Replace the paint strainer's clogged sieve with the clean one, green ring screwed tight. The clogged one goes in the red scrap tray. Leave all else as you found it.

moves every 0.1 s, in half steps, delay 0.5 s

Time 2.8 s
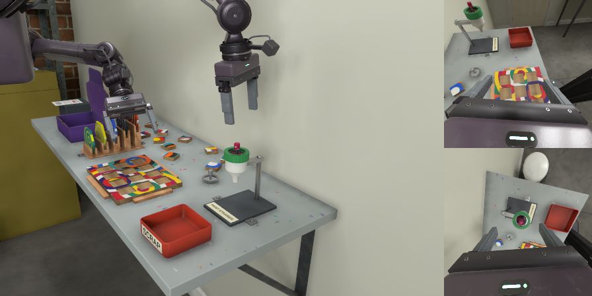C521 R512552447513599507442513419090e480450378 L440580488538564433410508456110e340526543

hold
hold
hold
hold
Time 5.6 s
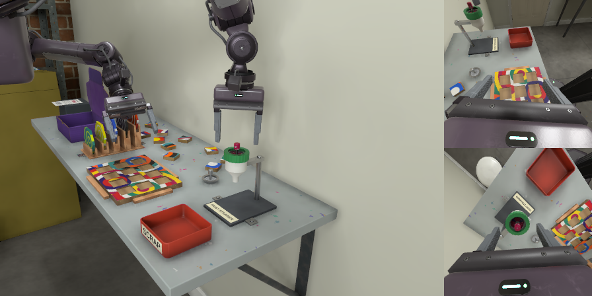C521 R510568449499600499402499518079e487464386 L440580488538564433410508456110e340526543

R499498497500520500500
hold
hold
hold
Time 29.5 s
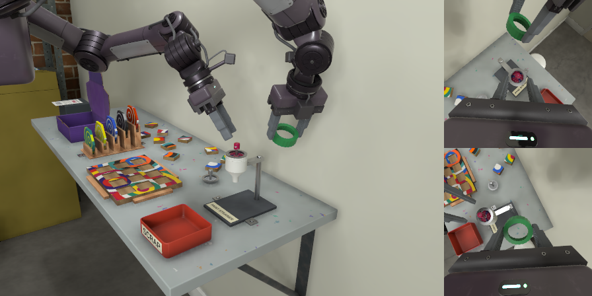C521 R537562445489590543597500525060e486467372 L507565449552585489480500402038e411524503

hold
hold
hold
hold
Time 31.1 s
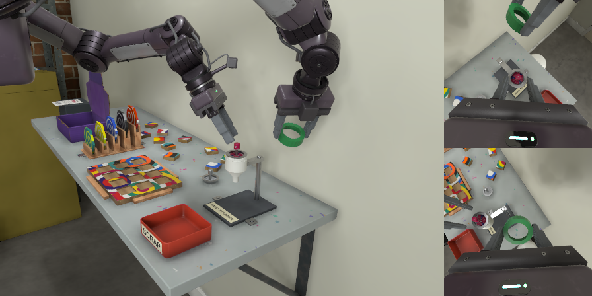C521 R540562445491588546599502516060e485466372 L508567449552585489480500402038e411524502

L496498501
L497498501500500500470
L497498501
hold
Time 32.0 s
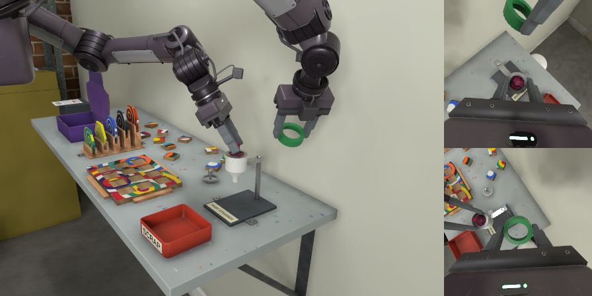C521 R540562445491588546599502516060e485466372 L511572448552585489480500402033e412524501

L494498498501500498504
hold
hold
hold
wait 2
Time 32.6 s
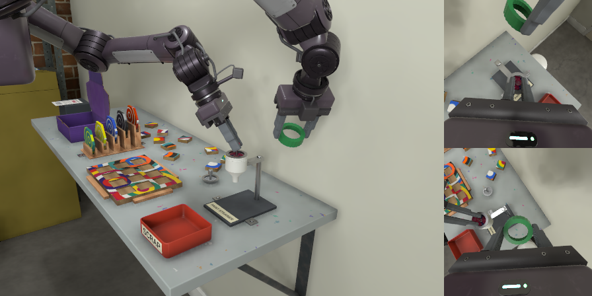C521 R540562445491588546599502516060e485466372 L511572449552585489480500402013e412524501

hold
L494486498500500500500
L492474497
L483460488500502500500
R491494501500500500500 L469450474499506497500
L444462453499510497500
L421490435496512499500
L421532435500510500500e476538490
L429550436499510502500e474540489
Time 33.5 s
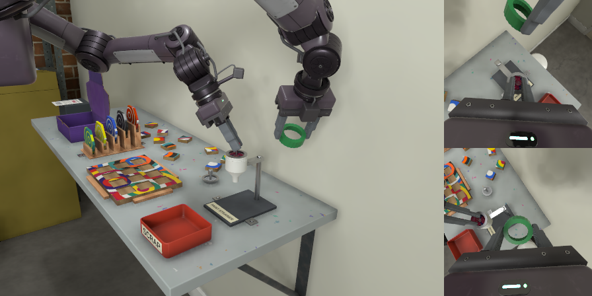C521 R541562445491588546599502516060e485466371 L511572449551585490480500402013e412524501

L433560441499512502500e474534495
L436566446500512500500
L438574451500512500500
L445584458500512500500
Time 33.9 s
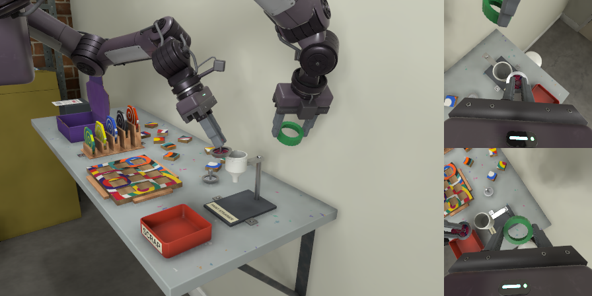C521 R539561445491588546599501516060e485466371 L498568438552584486474500404013e410526501

L459588467498512499500
L473586480498512499500
L487570494500510500500
L494550498
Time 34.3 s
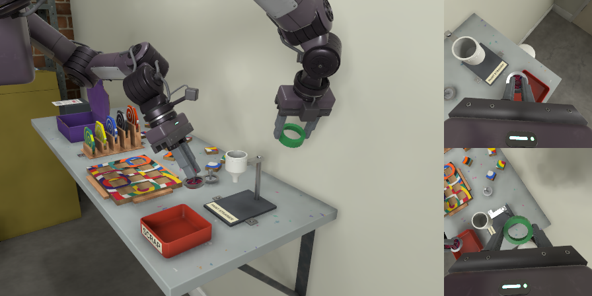C521 R540562445491588546599502516060e486466372 L483584424550585482465500406013e403535500

L496530499
L496518501
L496508501
hold
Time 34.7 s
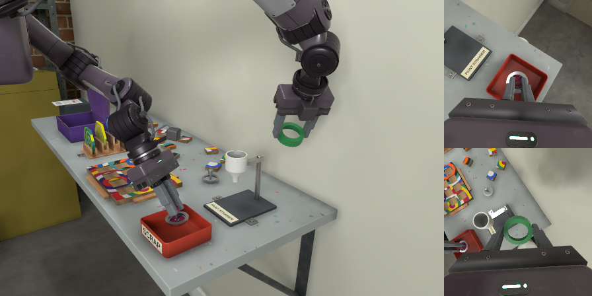C521 R540562445491588546599502516060e486466372 L477601419548585477458500409013e401537501

hold
L499504502500500500500
hold
L497504503
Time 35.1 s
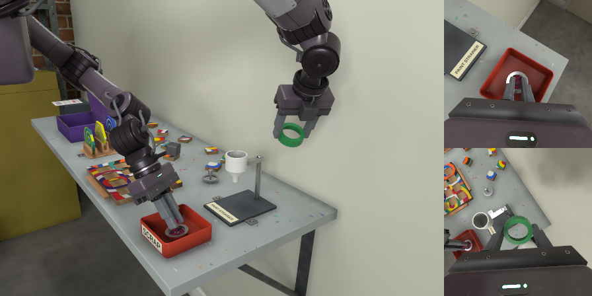C521 R540562445491588546599502516060e486466372 L477607419548585477456500410013e401537500

L497504503
hold
L497504503500500500523
L497500503
L497498503
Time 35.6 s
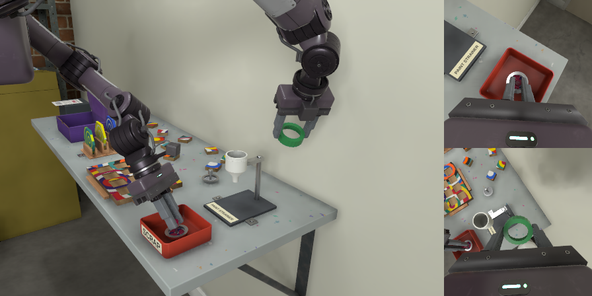C521 R540562445491588546599502516060e486466372 L477607419548584476456500410013e401537500

hold
L497494501
L495486502e499502497
L494474504e497502503
L494460519500494500500e494500513
L495452539500488500500e490500522
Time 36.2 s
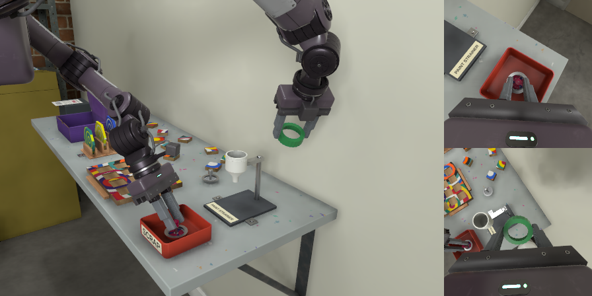C521 R540562445491588546599502516060e486466372 L477607419548585476456500410029e401537501

L500458568500484500500e484500535
L507468591500480500500
L511480603500478500500
L514490606500478500500
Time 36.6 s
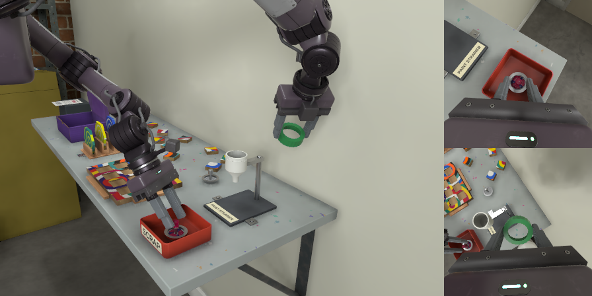C521 R540562445491588546599502516060e486466372 L477603420548585477457500410036e399538503

L517498605500480500500
L517502605501480498500
L515506604503478499500
L515506604500478500500
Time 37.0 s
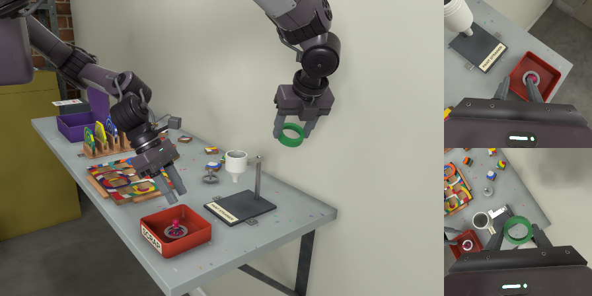C521 R540562445491588546599502516060e486466372 L477596433550585482467500406036e396538510

L517508605500480500500
L518510603500480500500
L519512593500480500500e487496513
L516514575500484500500
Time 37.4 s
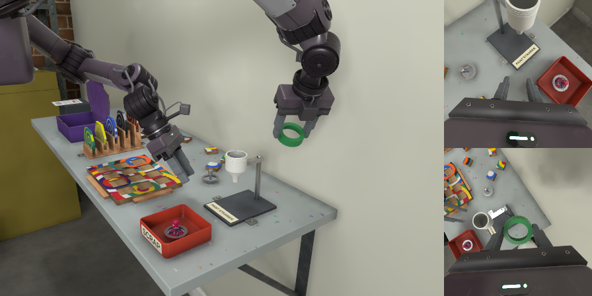C521 R540562445491588546599502516060e486466372 L481595456553584490483500402036e390535520

L512514546500490500500
L511512523501494498500
L504508508
hold
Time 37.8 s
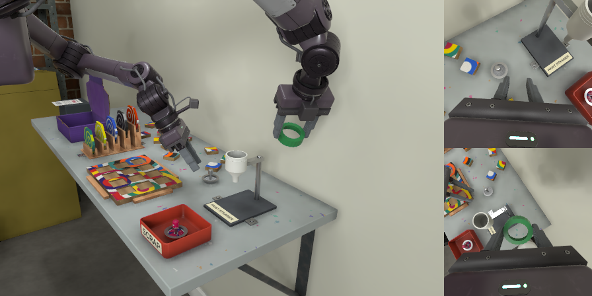C521 R540562445491588546599502516060e486466372 L485597479553585499499500400036e385533527

hold
hold
L497498501
hold
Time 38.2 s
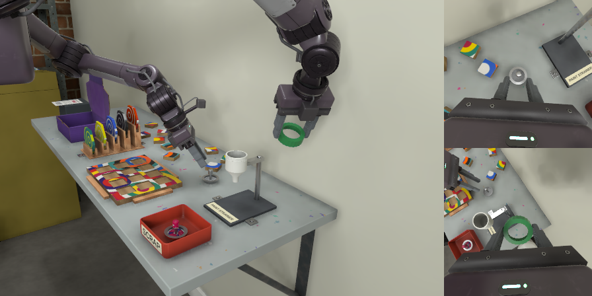C521 R540562445491588546599502516060e486466372 L489601491553585504508500400036e384533528

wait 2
L503506499
L510514497
L514522496
L518528498
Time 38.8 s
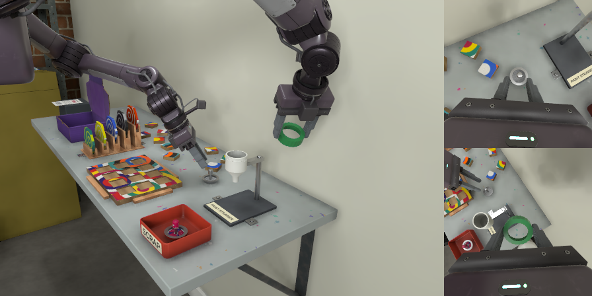C521 R540562445491588546599502516060e486466372 L489601491553584504508500400036e384533528

L515526499
L510518501
hold
L497500501
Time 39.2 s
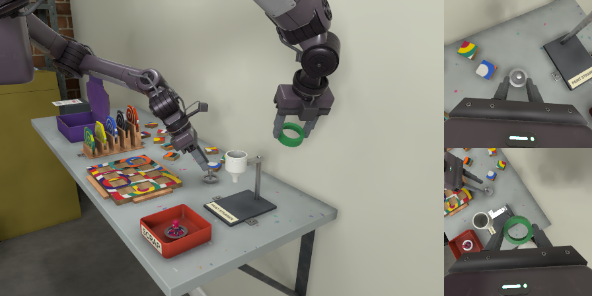C521 R540562445491588546599502516060e486466372 L492604490553584504508500400036e386533526

hold
L497500501500500500472
hold
L498498499
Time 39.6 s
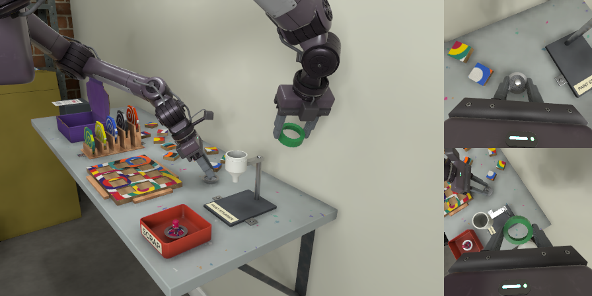C521 R540562445491588546599502516060e486466372 L495609490553584504508500400036e389533523

hold
hold
hold
hold
hold
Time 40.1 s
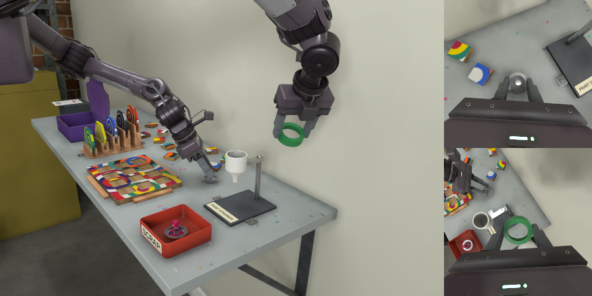C521 R540562445491588546599502516060e486466372 L495609490553584504508500400035e389533523

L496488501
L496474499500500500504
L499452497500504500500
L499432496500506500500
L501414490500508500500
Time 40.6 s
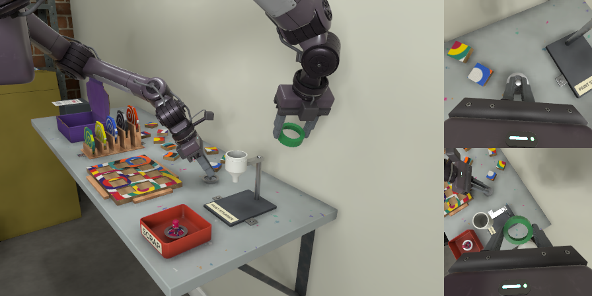C521 R540562445491588546599502516060e486466372 L495609490553584504508500400013e389533523

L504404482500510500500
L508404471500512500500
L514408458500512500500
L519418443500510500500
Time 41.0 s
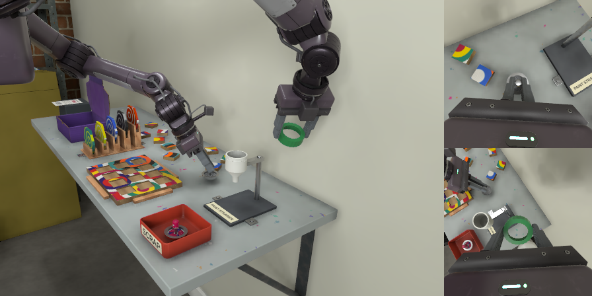C521 R540562445491588546599502516060e486466372 L495602490553584503506500400014e389531525

L523430432500510500500
L527444422500510500500e558478448
L531456416500512500500e557480439
L532468412500512500500
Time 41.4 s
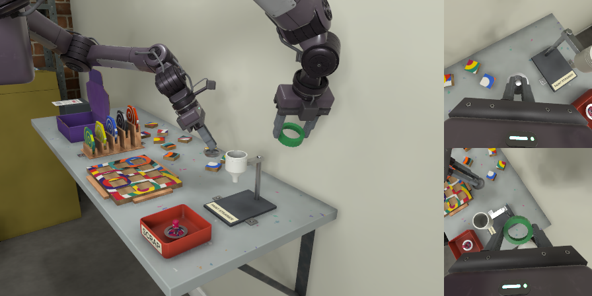C521 R540562445491588546599502516060e486466372 L496584486554584499499500400013e392528526

L530478411500510500500
L524494424500508500500
L518508443501508498500
L508516469
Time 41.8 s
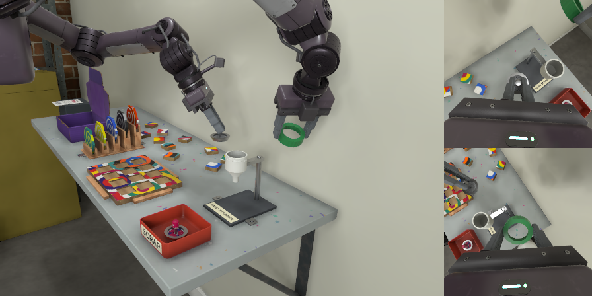C521 R540562445491588546599502516060e486466372 L502569472553584495491500400013e403523519

L501518490498502499500
L496512499
hold
hold
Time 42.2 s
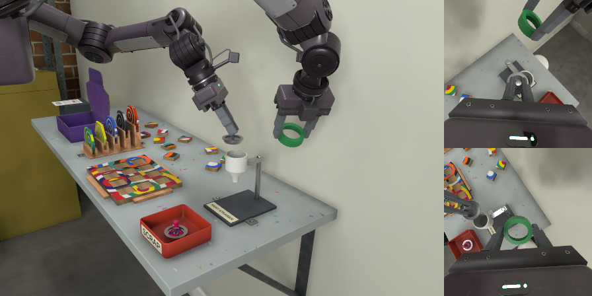C521 R540562445491588546599502516060e486466372 L509564453552585491483500401013e413518505

hold
hold
hold
hold
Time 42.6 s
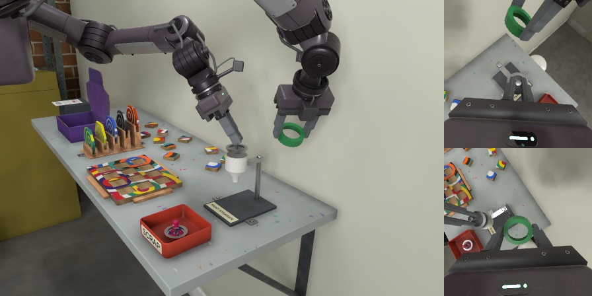C521 R540562445491588546599502516060e486466372 L511568449552585490481500402013e414518503

L497504501
L497508503
L497512501
L497512501
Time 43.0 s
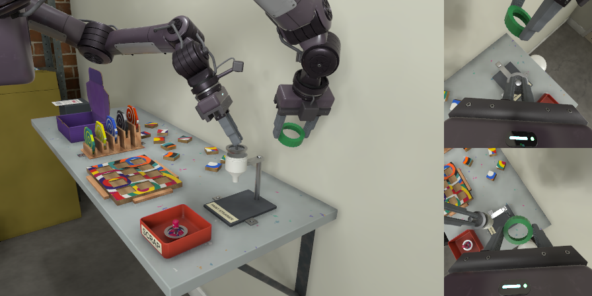C521 R540562445491588546599502516060e486466372 L511568448552585490481500402013e414518503

L496512501
L496510501
hold
L496502501
hold
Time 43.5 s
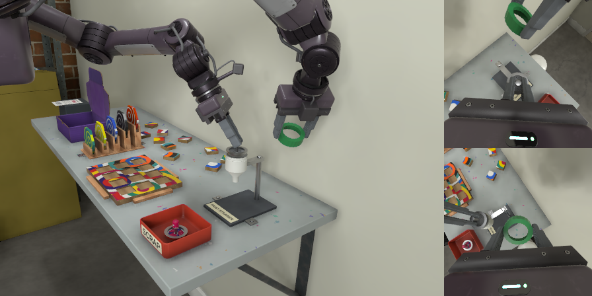C521 R540562445491588546599502516060e486466372 L511570449552585490481500402013e414519503

hold
hold
L497500501500500500523
L497498501
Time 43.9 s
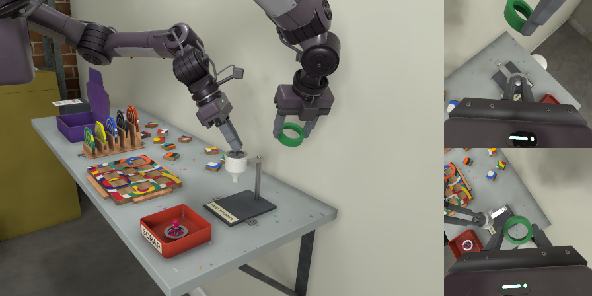C521 R540562445491588546599502516060e486466372 L511572449552585490481500402013e413519503

hold
L496496501
R487498502499492497500 L493488502
R476498502496484494500 L490476503
R469498504492478493500 L478462507
R465498505491472490500 L462454512
R463498504489468490500 L440456522501498503500
R463500504489468490500 L419462527501496503500
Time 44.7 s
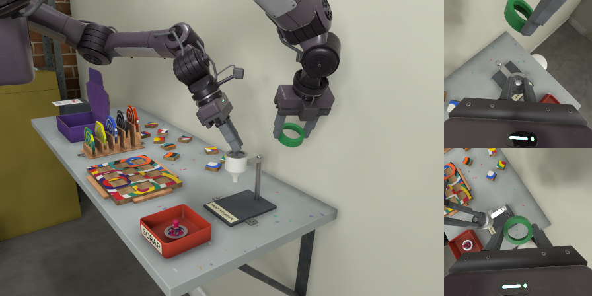C521 R540562445491588546599502516060e486466372 L511572449552585490481500402027e414519503

R463500504491468490500 L409466530501496503500e476502547
R463502502491468490500 L406472533501496503500e479476561
R467502504491468490500 L404478533501496504500e478458571
R467502504489470490500 L404486533501496504500e476448570
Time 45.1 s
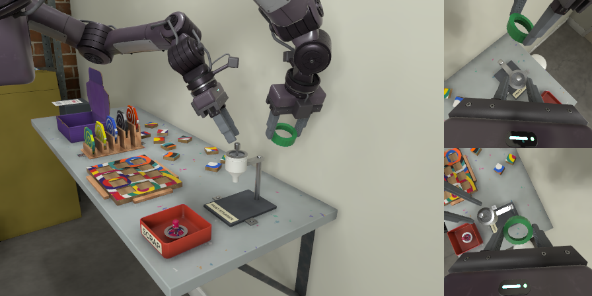C521 R535562446489591540595498532060e485463374 L507565450553584490481500402036e412519506

R466502505489470488500 L413490532501496504500e474450563
R465504505489468490500e499494523 L425494527e476456551
R465502505491468490500e502500520 L446496515e482466534
R467504504491468490500e499498523 L468500508499498502500e487478519
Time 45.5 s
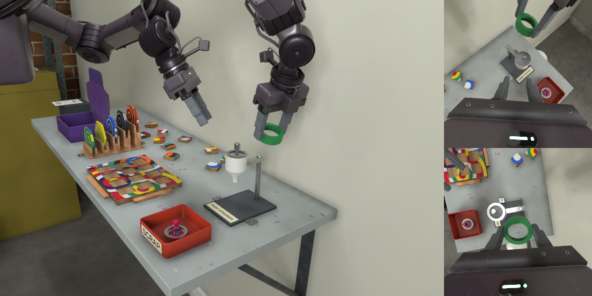C521 R527562447487595530584494554060e484457379 L489558457552585492484500401036e407519517

R470506502491468490500e501500522 L484500505
R469508504489468490500e505510516 L493500502
R468510506489470490500e507516515
R471514505489470490500e509522516
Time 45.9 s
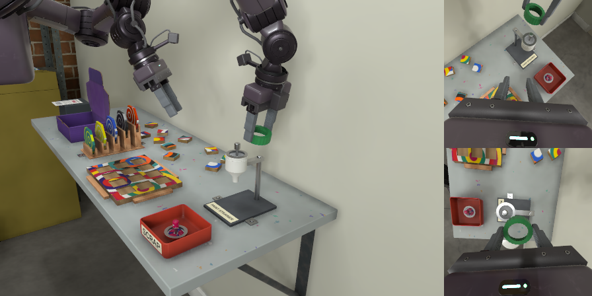C521 R521563448489598519568493573060e483453385 L471555463551586493486500401036e401509530

R476518502491470490500e510524514
R483524500492472491500e512528515
R489524501496484494500e510526514
R496522501e507520511
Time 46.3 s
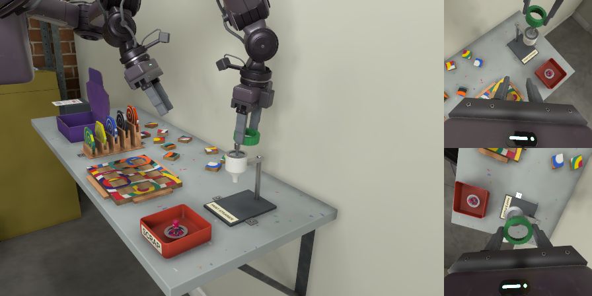C521 R514565448493599509547495588060e483453387 L467555464550586493487500401036e400506533

R498512499e504512508
Re502506507
hold
hold
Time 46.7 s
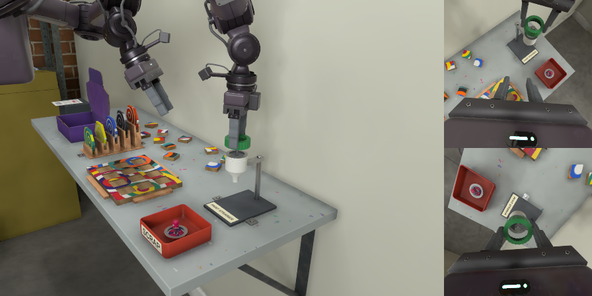C521 R510570449499600501526499597060e485458389 L467555465550586493487500401036e400506533

hold
hold
R499500502
R499504502
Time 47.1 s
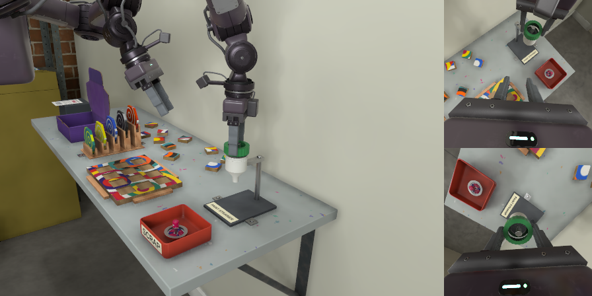C521 R509573449500600501524499597060e486460390 L467555464550586493487500401036e400506533

R497506501
R497506501
R496506501
R496506499e505514504
hold
R496504499
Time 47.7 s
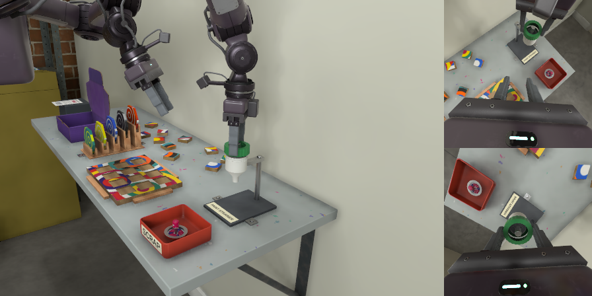C521 R510573449500600501524499597060e486461390 L467555464550586493487500401036e400506533

hold
hold
hold
R496500499
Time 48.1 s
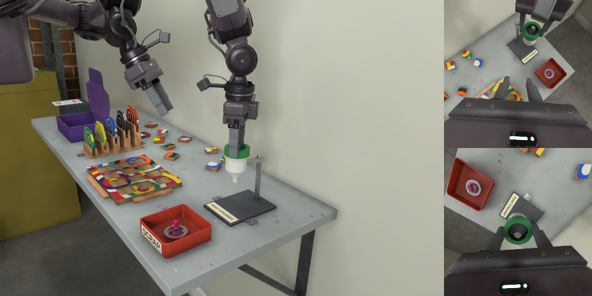C521 R510575449500600501524499597060e486462391 L467555464550586493487500401036e400506533

R496498499
R494494498
R495492496
R496496499
R496502499
R497506501
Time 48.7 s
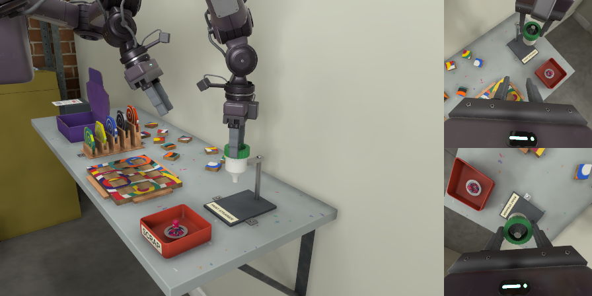C521 R510575449500600500524500597060e486462391 L467555464550586493487500401036e400506533

R497506501
hold
hold
hold
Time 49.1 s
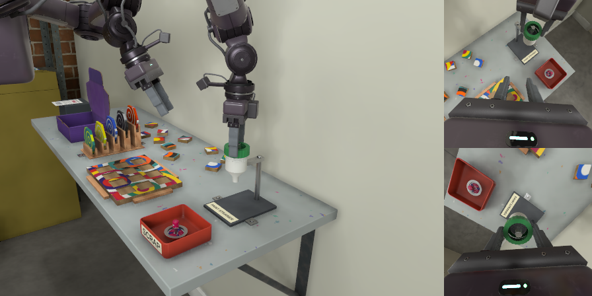C521 R510574449500600501524499597060e486462390 L467555464550586493487500401036e400506533

hold
hold
R496498499500530500500
R496498499500564500500
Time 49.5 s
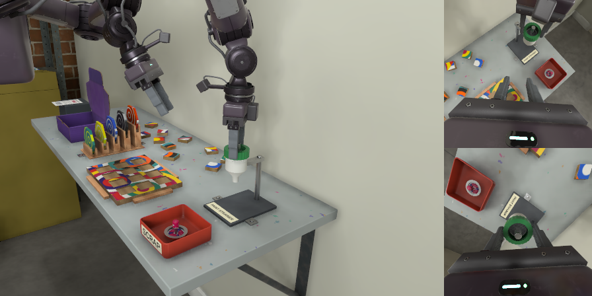C521 R510575449500600500524500597060e486462391 L467555465550586493487500401036e400506533

R496500499498588499500e502508507
R496500499498600499500e499498510
R496500499500604500500e499498510
R496500499498604499500e501504509
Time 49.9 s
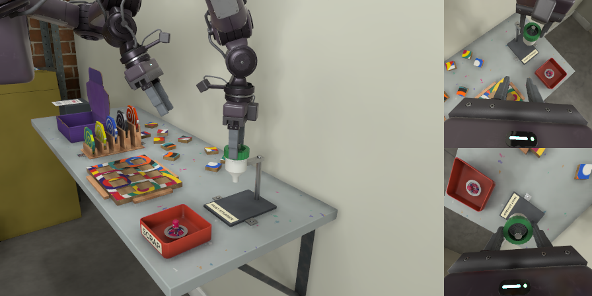C521 R510575449500600501524499597060e486462390 L467555465550586493487500401036e400506533

R496500499498604499500e501504509
R494500498500606500500e500500506
R495500496500606500500e499500508
R495498496500604500500e499500508
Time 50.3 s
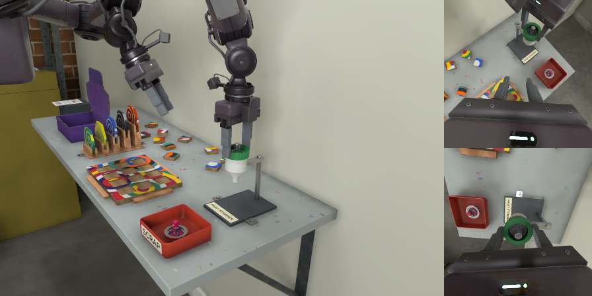C521 R510575449500600500581499558060e486463390 L467555464550587493487500401036e400506533

R492498497500604500500
R492498497500604500500e502506507
R492498497500604500500e501502511
R491498497500604500500e500500506
